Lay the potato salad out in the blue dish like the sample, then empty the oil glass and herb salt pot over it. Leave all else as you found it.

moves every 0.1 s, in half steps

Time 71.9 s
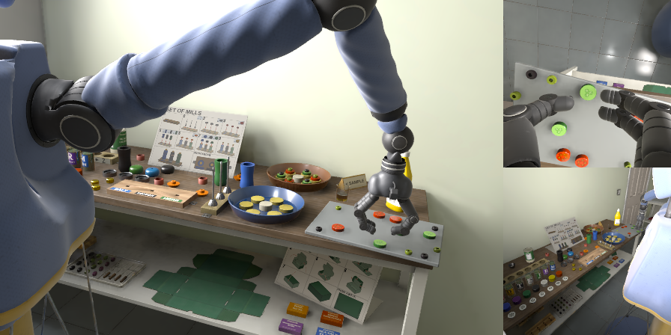C518 R597627514500600500403500525039t500468659i515529660m485530660e534481442

R499508497
R497526495
R497540495498502499500
R497540495
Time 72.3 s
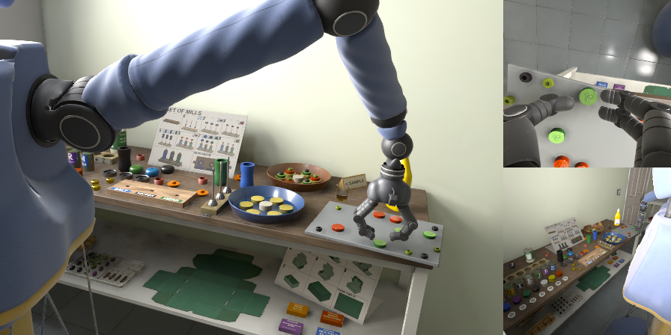C518 R597633514500600500403500526038t500469659i515529660m485530660e536484443

R499528497
R496514499
Rt500505500i500495500m500495500
R497500497
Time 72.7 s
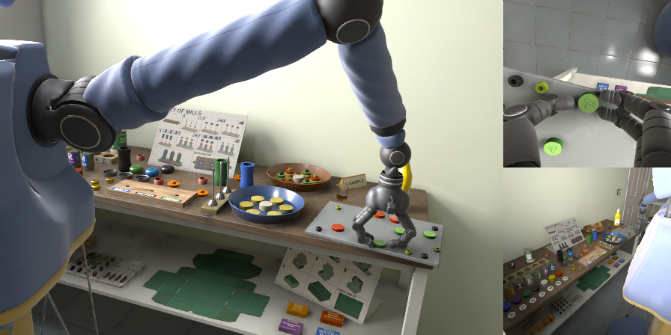C518 R597637514500600499403500526036t500470659i515528660m485528660e537486444

R499500497i500495500m500495500
Rt500503500i500495500m500495500
Ri500495500m500495500
Rt500498500i500495500m500501500
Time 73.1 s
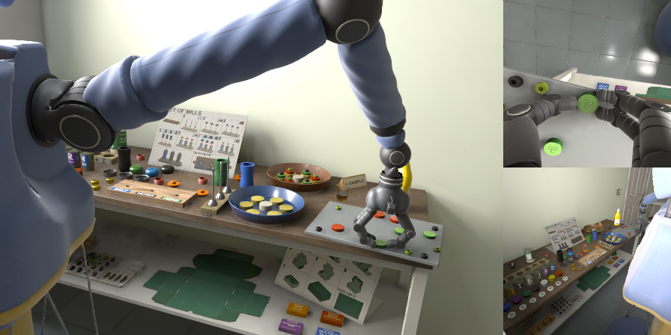C518 R597637514500600499403500526027t500474659i515523660m485523660e537486444

Rt500500499i500499499m500499499
Ri500500499
Rt500503499m500497499
R498490499i500499500m500498500
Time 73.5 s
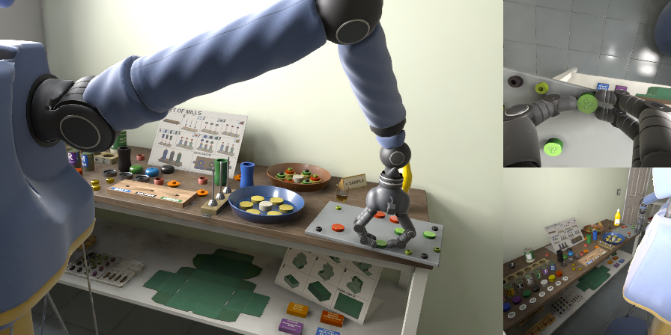C518 R597637514500600499403500526027t500473658i515522660m485523660e537486444

R498476499
R496454499
R496434499
R483428515502502501500
